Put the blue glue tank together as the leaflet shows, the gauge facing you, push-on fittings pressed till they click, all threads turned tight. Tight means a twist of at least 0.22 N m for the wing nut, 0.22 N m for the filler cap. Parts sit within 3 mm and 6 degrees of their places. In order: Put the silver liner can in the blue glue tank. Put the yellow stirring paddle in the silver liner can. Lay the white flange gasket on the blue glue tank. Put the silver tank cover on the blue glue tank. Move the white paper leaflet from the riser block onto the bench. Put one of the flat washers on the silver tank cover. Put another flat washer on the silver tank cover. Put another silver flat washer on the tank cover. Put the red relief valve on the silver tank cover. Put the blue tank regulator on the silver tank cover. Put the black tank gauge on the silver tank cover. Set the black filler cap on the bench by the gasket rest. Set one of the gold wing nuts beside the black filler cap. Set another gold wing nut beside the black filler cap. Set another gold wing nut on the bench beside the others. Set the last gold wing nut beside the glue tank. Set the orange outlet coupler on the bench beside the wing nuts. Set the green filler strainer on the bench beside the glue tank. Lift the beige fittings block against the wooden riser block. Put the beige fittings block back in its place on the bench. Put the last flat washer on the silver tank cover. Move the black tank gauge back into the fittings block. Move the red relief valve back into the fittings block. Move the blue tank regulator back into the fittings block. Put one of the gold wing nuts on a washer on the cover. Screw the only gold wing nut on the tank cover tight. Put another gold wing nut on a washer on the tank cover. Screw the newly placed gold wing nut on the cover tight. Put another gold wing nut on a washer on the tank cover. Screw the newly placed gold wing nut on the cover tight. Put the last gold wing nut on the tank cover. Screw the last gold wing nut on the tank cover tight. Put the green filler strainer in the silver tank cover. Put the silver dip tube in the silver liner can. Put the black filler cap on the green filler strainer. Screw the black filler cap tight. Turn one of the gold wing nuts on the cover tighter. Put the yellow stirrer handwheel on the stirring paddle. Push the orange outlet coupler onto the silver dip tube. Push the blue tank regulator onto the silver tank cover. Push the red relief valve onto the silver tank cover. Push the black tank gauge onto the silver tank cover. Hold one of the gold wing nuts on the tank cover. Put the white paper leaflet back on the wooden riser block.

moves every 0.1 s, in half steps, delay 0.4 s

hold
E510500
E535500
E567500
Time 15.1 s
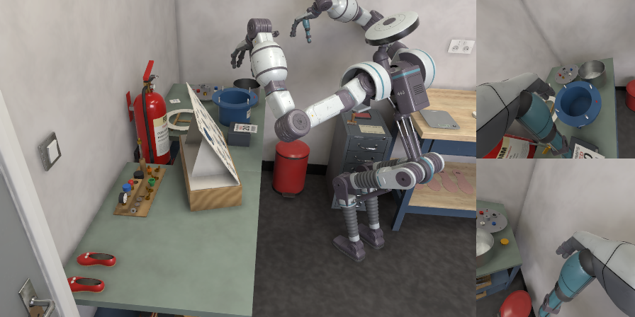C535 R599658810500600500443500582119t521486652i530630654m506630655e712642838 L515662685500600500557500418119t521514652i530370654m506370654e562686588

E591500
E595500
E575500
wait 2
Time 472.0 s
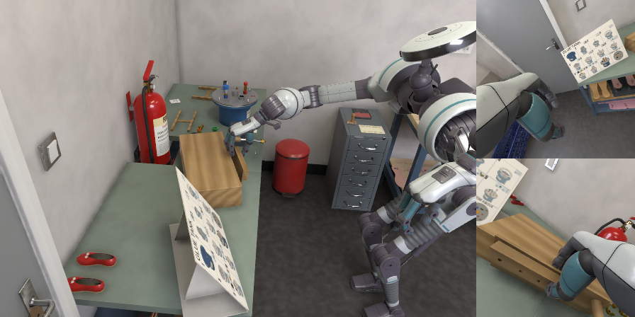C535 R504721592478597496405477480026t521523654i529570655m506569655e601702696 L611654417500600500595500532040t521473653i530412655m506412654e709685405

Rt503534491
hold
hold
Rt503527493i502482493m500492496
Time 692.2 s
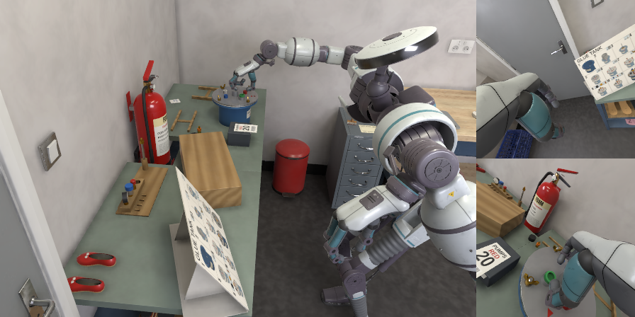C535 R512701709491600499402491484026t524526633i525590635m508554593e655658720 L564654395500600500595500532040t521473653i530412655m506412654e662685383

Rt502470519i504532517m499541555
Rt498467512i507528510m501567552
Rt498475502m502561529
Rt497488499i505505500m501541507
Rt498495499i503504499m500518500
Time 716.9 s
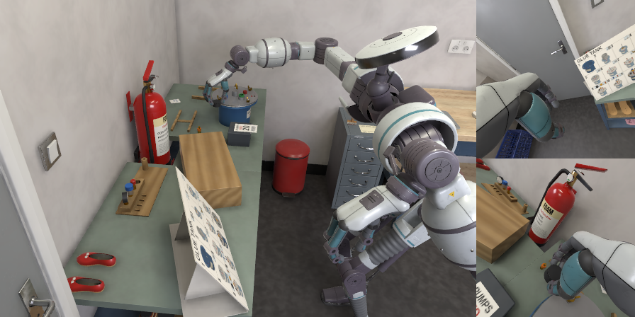C535 R482704688499600500404499473035t521530653i534586655m509586654e618649720 L564654395500600500595500532040t521473653i530412655m506412654e663685383

R578484555499480498500e555520500
R564514547500486496500e545520498
R541542530500492496500
R518552515499494498500
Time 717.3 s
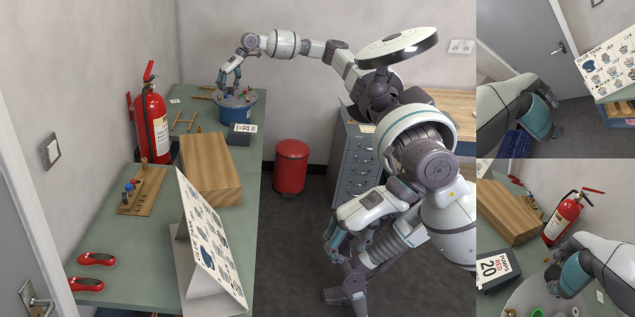C535 R498692699499600501413500451035t521530653i534586655m509586654e631652721 L564655395500600500595500532040t521473653i530412655m506412654e663685383

R505538504
R501516502
hold
hold
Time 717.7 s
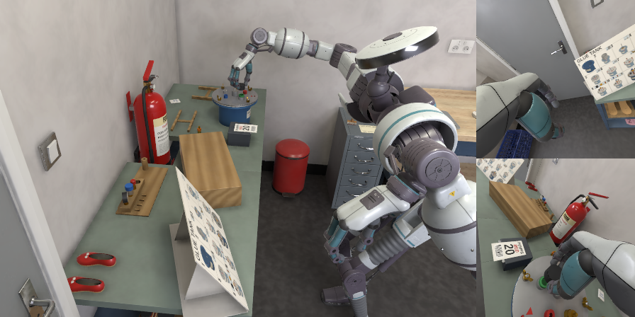C535 R511691708499600500419500442035t521530653i534586655m509586654e641656721 L565654395500600500595500532040t521473653i530412655m506412654e663685383

hold
R499504498
R500508496
R500512496
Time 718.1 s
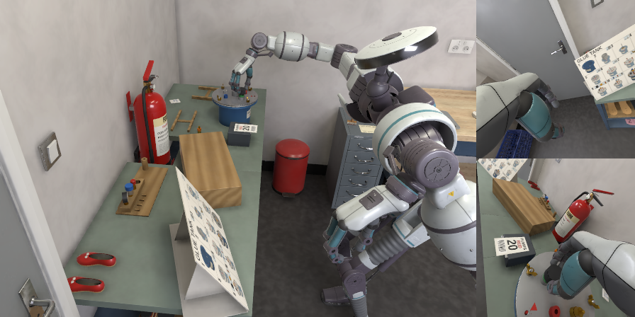C535 R512698709500600500420500440035t521530653i534586655m509586654e642657721 L564654395500600500595500532040t521473653i530412655m506412654e663685383

R502512499
R502512499
R500512500
R500512500
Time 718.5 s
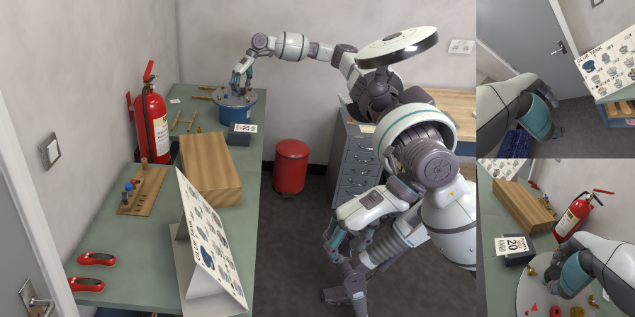C535 R512698709500600500420500440035t521530653i534586655m509586654e642657721 L564654395500600500595500532040t521473653i530412655m506412654e663685383

R500512500
R500512500
R500512500
R500510500
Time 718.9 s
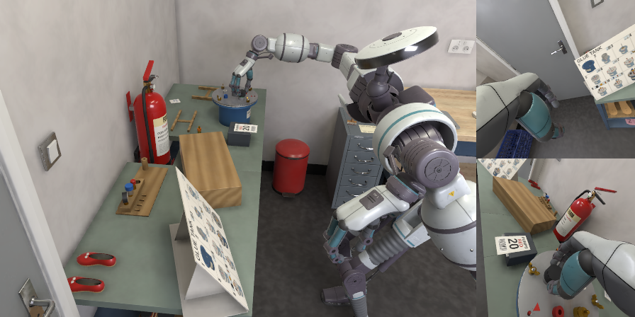C535 R513701709500600500420500440035t521530653i534586655m509586654e643657721 L564654395500600500595500532040t521473653i530412655m506412654e663685383

hold
R500500500
hold
hold
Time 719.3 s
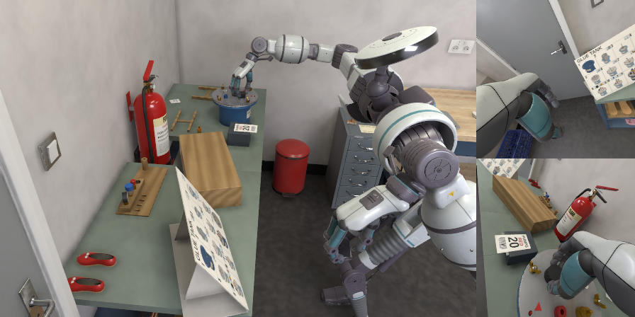C535 R512703709500600500420500440035t521530653i534586655m509586654e643657721 L564654395500600500595500532040t521473653i530412655m506412654e663685383

hold
hold
hold
Rt501506499i500496499m500498499
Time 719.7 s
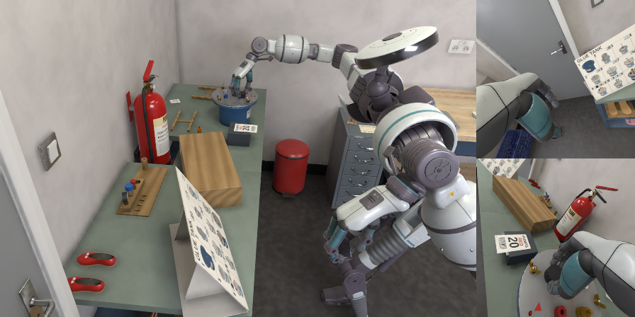C535 R512703709500600500420500440035t520530653i534585655m509586654e643657721 L564654395500600500595500532040t521473653i530412655m506412654e663685383

Rt499500500i500499500m500499500
Rt500499500i500501500m500501500
hold
Rt500499500i500501500m500502500
Ri500502500
Rt500495500i500506500m500505500
Rt501494500i499507500m500507500
Rt501495500m500505500
Ri500502499m500502500
Ri500500499
hold
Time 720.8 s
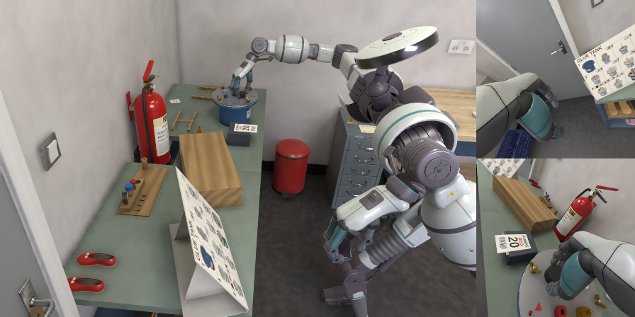C535 R512703709500600500420500440042t520527653i534589655m509589655e643657721 L564654395500600500595500532040t521473653i530412655m506412654e663685383

R500496500497500504500t500498500i500502500m500502500
R500488500492500511500t500495500i500505500m500505500
R497484499486500517500
R493482495486500519500
R490486482488500516500
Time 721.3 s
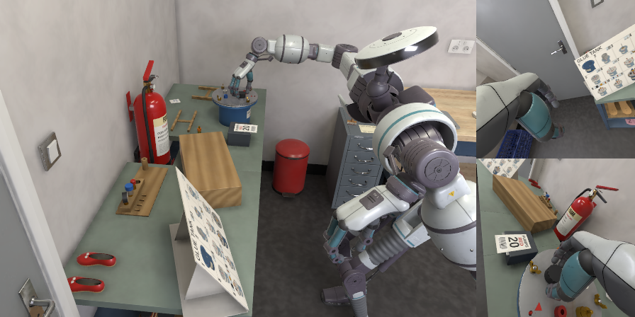C535 R512703709500600500420500440051t521522653i534594654m509594655e643657721 L564654395500600500595500532040t521473653i530412655m506412654e663685383

R490494462
R486500450
R476500452t502505500
R465502465t501510500
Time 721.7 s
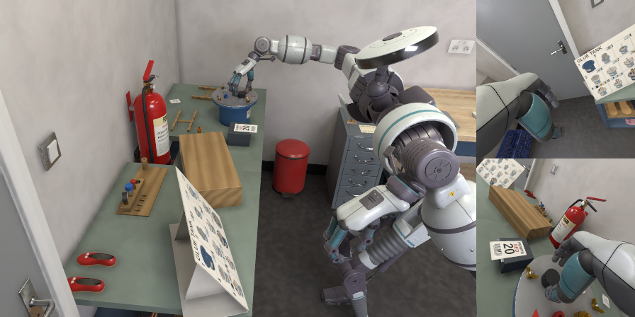C535 R511700708488599492421486441060t521518653i534598654m509598655e646658721 L564654395500600500595500532040t521473653i530412655m506412654e663685383

R453504485t498513499
R451506506t493514499
R458504528t489510499
R476502543t487503499
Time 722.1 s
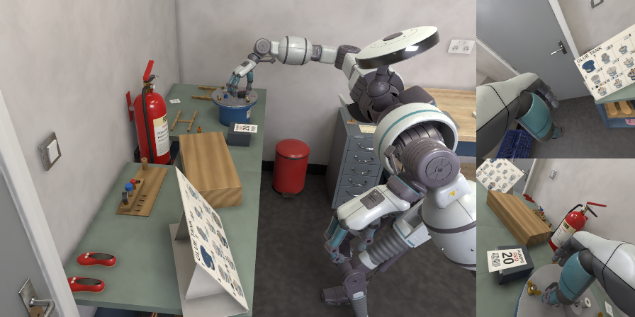C535 R509699699487599490421484441071t526508654i534598654m509599655e646658721 L565654395500600500595500532040t521473653i530412655m506412654e663685383

R496502548t490498500
R517502543t493494500e506510499
R532500533t496489501
R541500516t500487501
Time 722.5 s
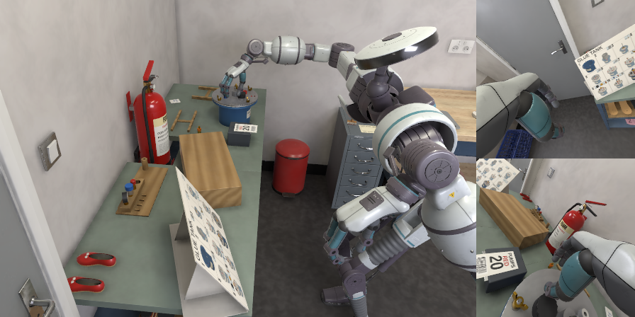C535 R500700700487599490421483441052t524527652i534598654m509599655e638655721 L564655395500600500595500532040t521473653i530412655m506412654e663685383

R546504497t504487502
R539504479t507488502
R525506463t510492502
R505508456t512495501
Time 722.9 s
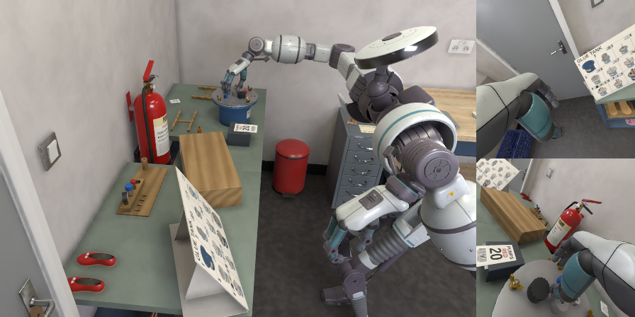C535 R503699708486599490421483441052t513526651i534598654m509599655e639656721 L564654395500600500595500532040t521473653i530412655m506412654e663685383

R486510458t512500501
R469512469t510505501
R457512485t506509501
R455512504t501512500
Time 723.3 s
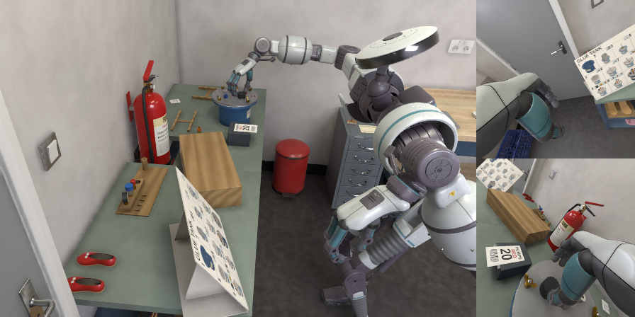C535 R510699703486599491421484441068t514510653i534598654m509599655e646658721 L565654395500600500595500532040t521473653i530412655m506412654e663685383

R459512525t496513500
R472510540t489509500
R491508550t486502500
R514508547t488496500e511512499
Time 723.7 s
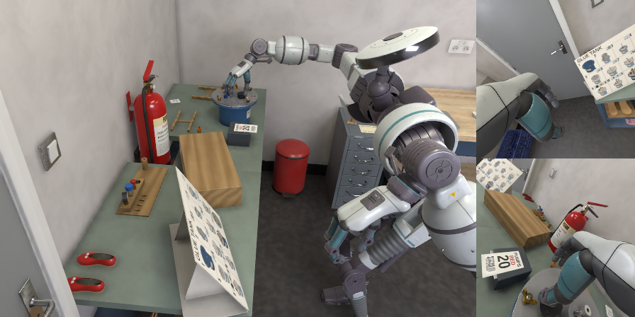C535 R504699697488599491421485441068t533510654i534598654m509599655e642656721 L565654395500600500595500532040t521473653i530412655m506412654e663685383

R534506536t489490501
R545506519t493484501
R549506498t499481502
R540508478t504484501
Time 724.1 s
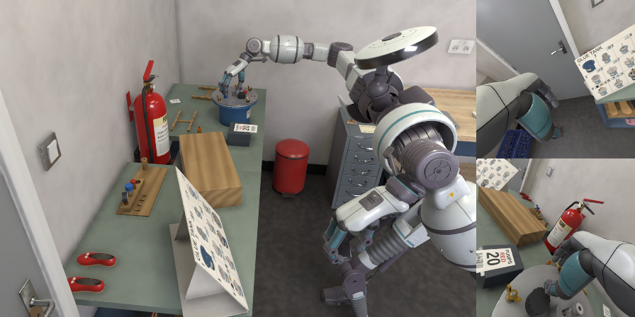C535 R499700704487599490421484441047t526531652i534598654m509599655e637655721 L564655395500600500595500532040t521473653i530412655m506412654e663685383

R525508463t507487501
R505510459t510491501
R487512459t511495501
R470512471t511500501
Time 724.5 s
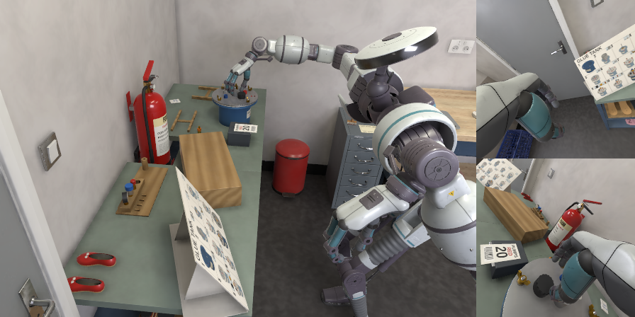C535 R507699707486599490421483441058t512520652i534598654m509599655e643657721 L564654395500600500595500532040t521473653i530412655m506412654e662685383

R459514484t510506501
R455514502t507513501
R457514521t498517501
R471512539t495518501
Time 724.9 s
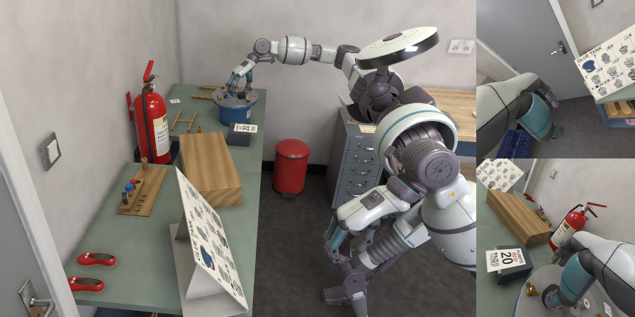C535 R508699699487599491421485441074t517504652i534598654m509599655e646657721 L565654395500600500595500532040t521473653i530412655m506412654e662685383

R489512551t487512501
R512510551t487501500
R532510537t486494500e529514498
R543508520t484486501e538518498
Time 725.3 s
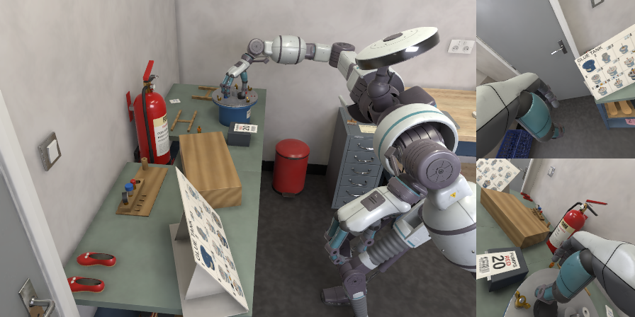C535 R501699699488599490420485442062t540517653i534598654m509599655e638655721 L565655394500600500595500532040t521473653i530412655m506412654e663685383

R549508503t486478502e544520497
R542510498500498500500t490476502
R532514505t495477501
R521518514503492496500t505493502i500497500m500496500
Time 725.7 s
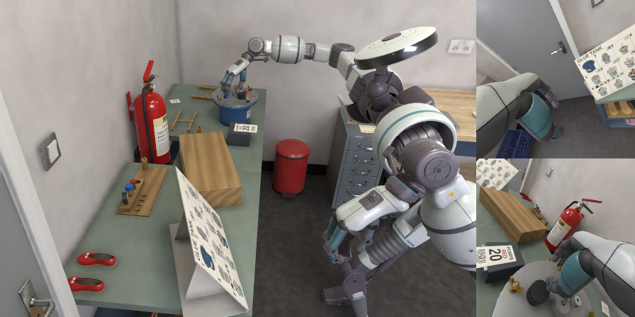C535 R501700706487599490421483441041t527538651i534598654m509599655e639656721 L564654395500600500595500532040t521473653i530412655m506412654e663685383

R514522513507478492500t508497502i500495500m500495500
R505520509510468490500m500495500
R499512503512464489500t504504500i500496500m500496500
R500510500511464487500t502507499m500497499
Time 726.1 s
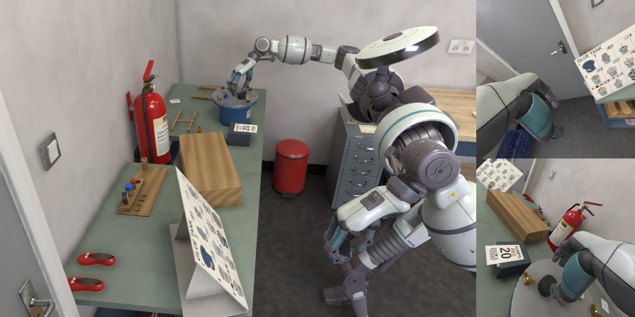C535 R509699706486599490421483441052t513527651i534598654m509599655e646658721 L565654395500600500595500532040t521473653i530412655m506412654e663685383

R502510499511464487500t501501500i500499500m500499500
R503508501510472490500t500502500i500499500m500498500
R501504502506486494500t500498500m500500501
Rt500499500
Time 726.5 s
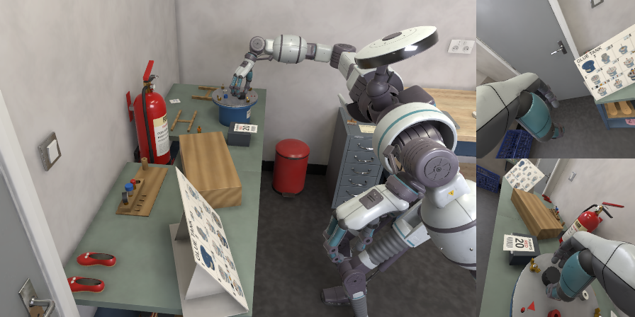C535 R512703709493600495433492426050t521523653i534594654m509593655e640656721 L564654395500600500595500532040t521473653i530412655m506412654e663685383

Rm500501500
Rt500503500i500497500m500496499
Rt500504500i500496500m500494499
Rt500504500i500496500m500495500
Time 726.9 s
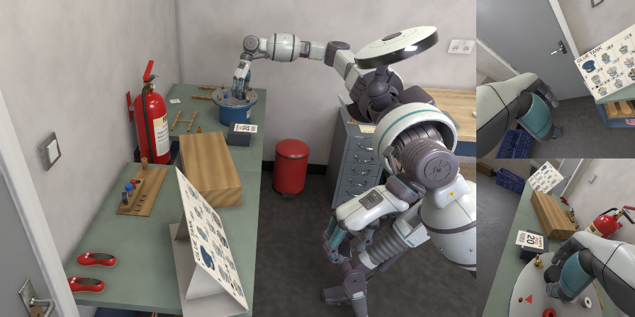C535 R512704709500600500449500414046t521525653i534592654m509591655e632653721 L564654395500600500595500532040t521473653i530412655m506412654e663685383

Rt500504500i500496500m500496500
Rt500499500i500496500m500501500
Ri500496500m500501500
Rt500506499i500498500m500497499
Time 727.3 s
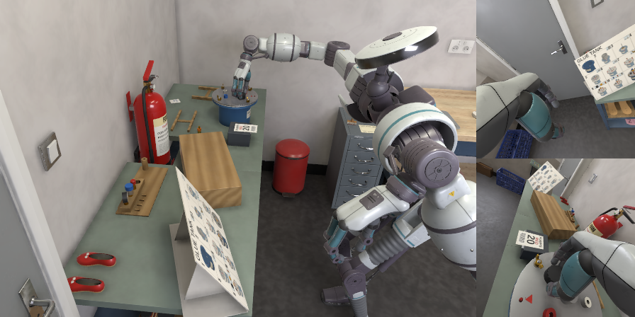C535 R512704709500600500448500414041t522527653i534589654m509587654e632653721 L564654395500600500595500532040t521473653i530412655m506412654e663685383

Rt501520496i499492498m499490497
Rt502523495i499491498m499489497
Rt502523494i498489497m499489497
Rt502524493i498488497m500488496
Rt502525493i498487497m500487496
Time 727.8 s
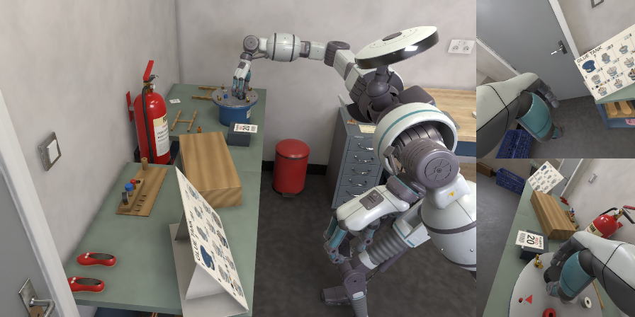C535 R512704709500600500448500414039t522527653i534586655m509587654e632653721 L564654395500600500595500532040t521473653i530412655m506412654e663685383

Rt502527492i498486496m500486495
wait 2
R500500500500522500500m499487496
R500500500500546500500e543518499
R500500500500560500500t503529491i498486496m499486495
R500500500501560502500t504532490i498484496m500484494
R500500500501560502500t506536488i498482495m500482493
R500500500499560503500i498483495
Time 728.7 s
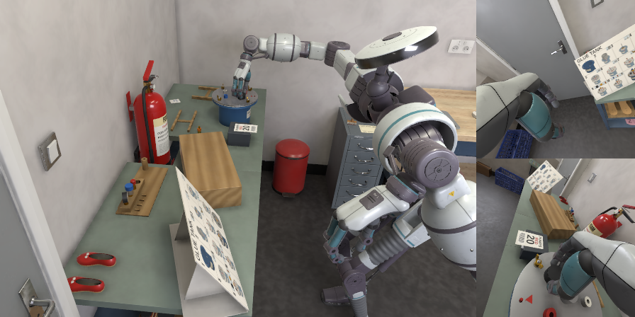C535 R512704709501600500444501417034t521530653i534585654m509584654e634654721 L564654395500600500595500532040t521473653i530412655m506412654e663685383

R499500503499562503500t509536488e541508496
R499500503501558502500t511536488
R499498503500546500500
R499498503500532500500t515536488m498480493
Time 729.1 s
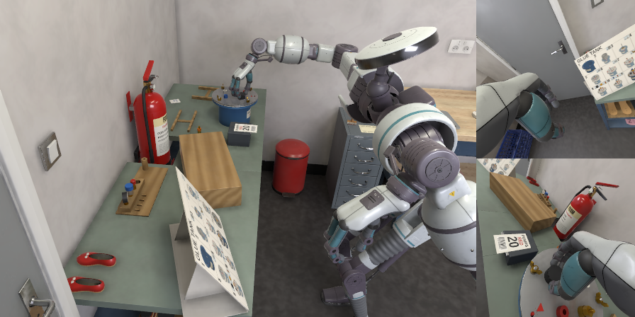C535 R512704708501600500415501447033t517531653i534583654m509585654e644656721 L564654395500600500595500532040t521473653i530412655m506412654e663685383

R499500503500526500500
R501500502500496500500t519536488
hold
hold
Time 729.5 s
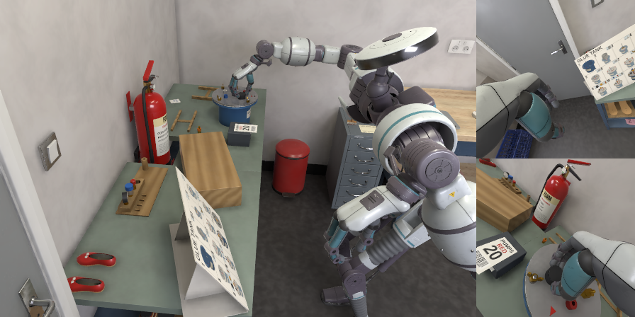C535 R513704708501600500402501481033t512531652i535582654m510586654e650657720 L564654395500600500595500532040t521473653i530412655m506412654e663685383

R500500500t518536488m498480492
hold
R500500500500500500500t514526493i497489497m499485495
R500500500500488500500t504508499i499497499m500496499
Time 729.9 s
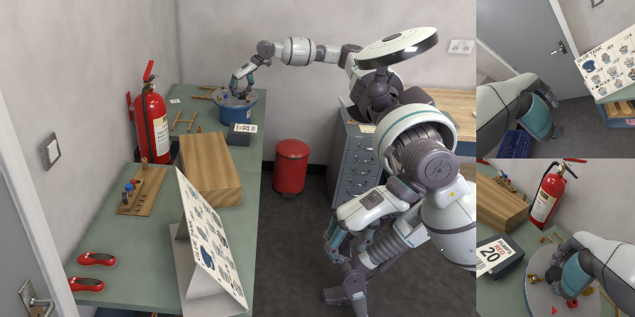C535 R513704708500600500402500482033t514531652i535582654m510586655e650657720 L564654395500600500595500532040t521473653i530412655m506412654e662685383

R500500500500478500500t500499500i500501500m501500500
R500500500500482500500m501501500
R500496500t499500500i500501500
R500478500t499500500m500501500
R500462500t499498500i500503500m500503500e496502500
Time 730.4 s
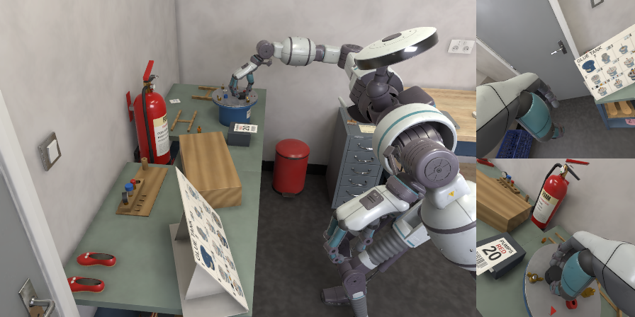C535 R513704708500600500403500478033t515531652i535583654m509586655e650656720 L564654395500600500595500532040t521473653i530412655m506412654e662685383

R500468500t503493500i499508500m500507500e496504500
Rt505494500i499507500m500506500e496504500
R500502500499500498500t506496500m499502499
Rt504500500i499501500
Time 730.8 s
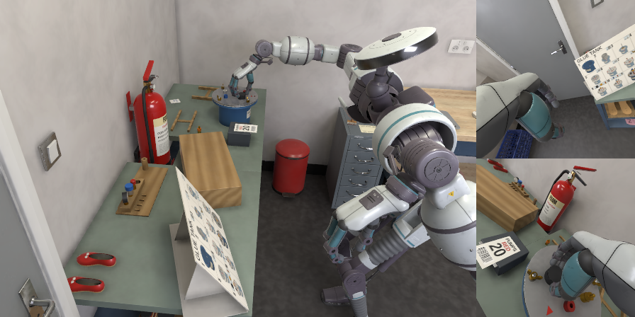C535 R513703708500600500405500470038t514528653i536585654m510588655e649656721 L564654395500600500595500532040t521473653i530412655m506412654e662685383

Rm500499500
Rt501501501
Rt501496501i498507502m500493497
Rt501484502i495519503m498475482
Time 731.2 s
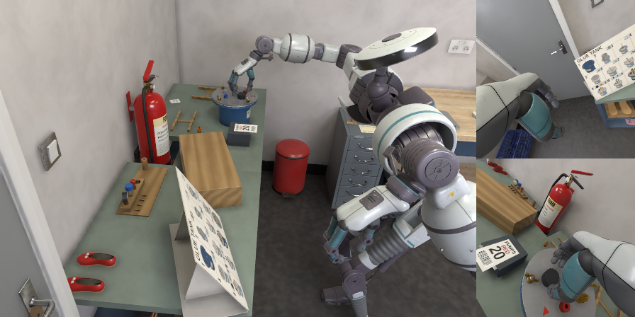C535 R513699708500600500405500470049t517523653i535592654m510594655e648657721 L564654395500600500595500532040t521473653i530412655m506412654e662685383

Rt501471501i492528501m498467462
Rt501471499i493529497m500471447
Rt501477497i493519496m501485462
Ri495509497m501496481
Rm500499492
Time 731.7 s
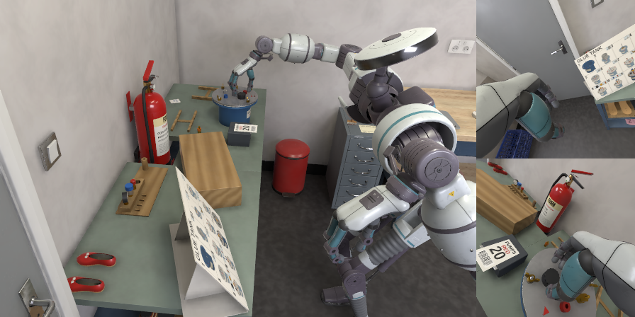C535 R513699708501600499405501470053t521519654i532600656m509583649e648657721 L564654395500600500595500532040t521473653i530412655m506412654e662685383

Rm500500494
hold
R498494501500502500500t499506501i499498500
R489474508500506500500t499510501i499495501
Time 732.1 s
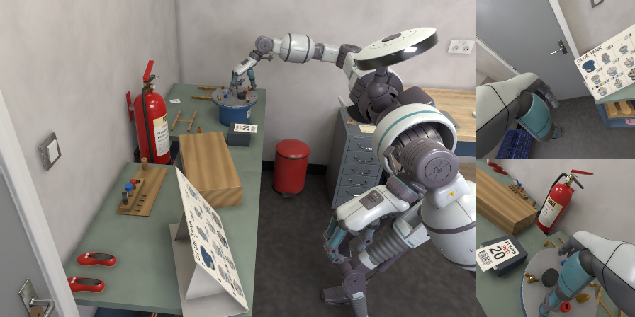C535 R513699708501600499405501470083t522488652i523629653m508554599e648657721 L564654395500600500595500532040t521473653i530412655m506412654e662685383

R476452515500512500500t500512501i500492501
R451440522500518500500t500512500i500490501
R430440522501526502500t500511500i500489501
R418444520501532502500t500511500i500490500
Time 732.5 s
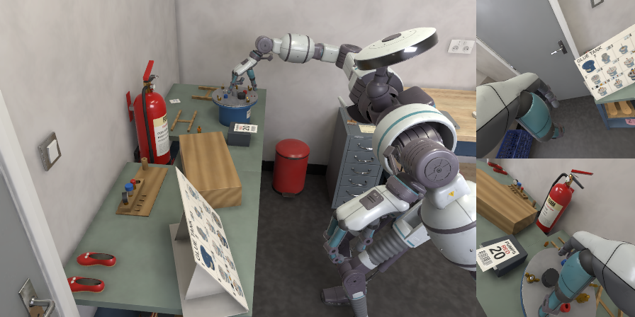C535 R512699708501600499405501470084t522487652i522628653m508554593e648657721 L564654395500600500595500532040t521473653i530412655m506412654e662685383

R418448517501536502500t500511500i500490500
R427454517501536502500t500512500i500489500
R435460519502538504500t500512500i500489500
R444464526504538503500t500510500i500489500
